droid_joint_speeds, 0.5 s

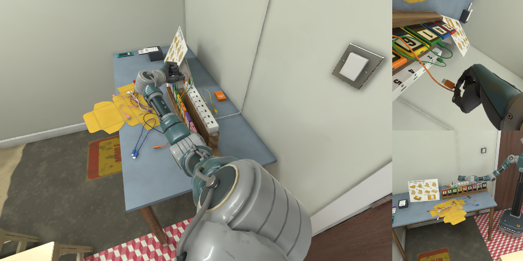R joints 35 32 19 63 -56 -70 -21, 458 -725 1083, -66 -73 -20, 75 -65 -9, 0, tips 17 37 107, 19 52 109, 6 43 70, -10 41 62, -21 39 56. Torso joints 794. Base. Head -64 47. Camera 88 -78 1514, 29 -61 -73, -90 -43 0

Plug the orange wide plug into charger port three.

[0.04, 0.16, -0.02, -0.58, -0.07, 0.35, 0.40, 1.00, 0.000, 0.000, 0.000, 0.000, 0.000, 0.000, 0.000, 0.000, 0.000, 0.000, 0.000, 0.000, 0.000, 0.000, 0.000, 0.000, 0.000, 0.000, 0.000, 0.00, 0.00]
